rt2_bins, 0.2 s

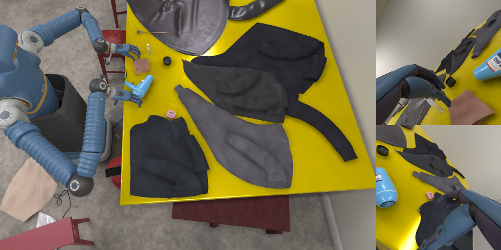R 618 -131 962, 0 0 -100, 100 0 0, 116, tips 15 -27 139, 23 111 142, 6 111 142, -11 111 137. L 640 269 854, 52 4 -85, -85 -5 -52, 25, tips 15 -21 144, 23 -62 142, 6 -62 142, -10 -62 138. Camera 923 -855 2292, 2 39 -92, 100 -6 0

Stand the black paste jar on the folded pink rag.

0 128 128 128 128 128 128 0 128 128 128 128 128 128 128 128 128 128 128 128 134 128 140 128 153 123 180 128 129 128 128 126 128 128 126 128 128 126 128
